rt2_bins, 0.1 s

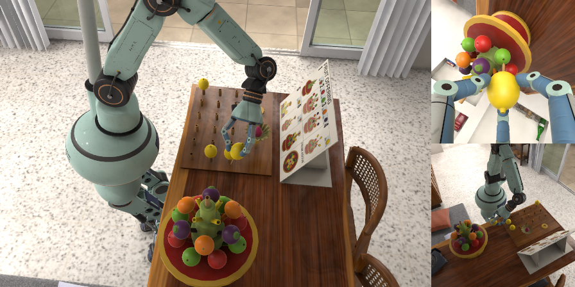R 280 -334 1068, -45 -54 -71, 85 -52 -14, 40, tips 0 -27 146, 24 14 146, -25 14 146. Base. Camera -29 -1016 1997, 21 60 -77, 95 -32 1

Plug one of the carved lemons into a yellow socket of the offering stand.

0 120 108 136 126 138 128 210 128 128 128 128 128 128 128 128 128 128 128 128
